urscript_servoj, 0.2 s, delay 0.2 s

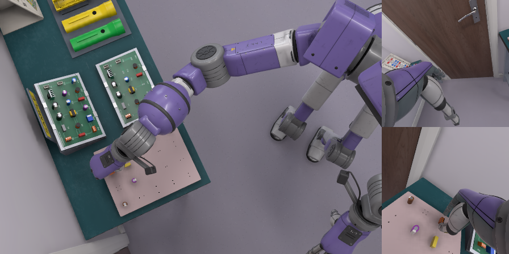R joints 82 51 -23 67 34 -71 29, 639 -523 819, 3 -2 -100, 84 -54 4, 12, tips 15 28 124, 15 66 126, 6 44 74, -10 40 66. L joints 123 22 -59 113 60 -115 75, 502 19 1020, 0 0 -100, -100 0 0, 96, tips 15 12 123, 21 -106 124, 4 -106 125, -13 -107 122. Torso joints 300. Base. Camera 639 -280 2048, -18 -9 -98, -53 85 2
servoj([1.4399, 0.8867, -0.4013, 1.1623, 0.6011, -1.2408, 0.4981]) # right
rq_move(223) # right
set_thumb([0.015, 0.028, 0.124]) # right
set_index([0.015, 0.066, 0.126]) # right
set_middle([0.006, 0.044, 0.074]) # right
set_ring([-0.010, 0.040, 0.066]) # right
servoj([2.1425, 0.3782, -1.0225, 1.9745, 1.0521, -2.0092, 1.3012]) # left
rq_move(0) # left
set_thumb([0.015, 0.012, 0.123]) # left
set_index([0.021, -0.106, 0.124]) # left
set_middle([0.004, -0.106, 0.125]) # left
set_ring([-0.013, -0.107, 0.122]) # left
set_torso([0.300])
set_base([0.000, 0.000, 0.0000])

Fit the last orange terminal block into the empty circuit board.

servoj([1.4199, 0.8843, -0.3978, 1.1609, 0.5971, -1.2210, 0.5071]) # right
rq_move(224) # right
set_middle([0.006, 0.044, 0.075]) # right
set_ring([-0.010, 0.040, 0.065]) # right
set_base([0.000, 0.000, 0.0001])
